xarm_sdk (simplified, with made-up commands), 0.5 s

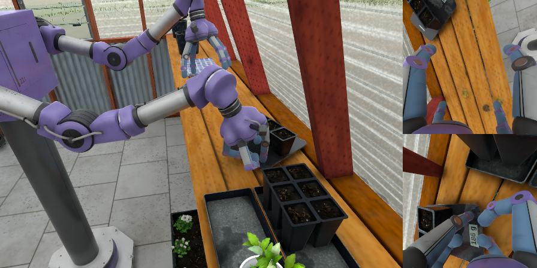R 874 -353 1021, 49 -6 -87, -80 36 -48, 14, tips 0 1 178, 34 0 132, 0 34 132, -34 0 132. L 757 54 1177, 14 -27 -95, -86 -52 1, 195, tips 0 110 179, 110 0 179, 0 -110 179, -110 0 179. Camera 669 -940 1484, 4 85 -53, 100 -8 -4
right.set_servo_cartesian([874.4, -352.7, 1021.1, -151.0, 7.4, -109.8])
right.set_gripper_position(61)
right.move_thumb(0.0, 0.6, 178.3)
right.move_index(33.8, 0.3, 132.3)
right.move_middle(-0.1, 34.2, 132.3)
right.move_ring(-34.4, -0.1, 132.2)
left.set_servo_cartesian([757.1, 53.8, 1176.8, 179.1, -17.5, -58.7])
left.set_gripper_position(850)
left.move_thumb(0.0, 109.8, 178.8)
left.move_index(109.9, 0.0, 178.8)
left.move_middle(0.0, -109.9, 178.8)
left.move_ring(-109.9, 0.0, 178.8)

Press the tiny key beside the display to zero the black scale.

right.set_servo_cartesian([874.0, -352.5, 997.8, -151.5, 7.1, -109.9])
right.set_gripper_position(65)
right.move_thumb(0.0, -0.1, 178.7)
right.move_index(34.4, 0.3, 132.9)
right.move_middle(-0.2, 34.3, 132.2)
right.move_ring(-34.4, -0.1, 132.3)
left.set_servo_cartesian([758.0, 53.7, 1176.2, 179.1, -17.5, -58.7])
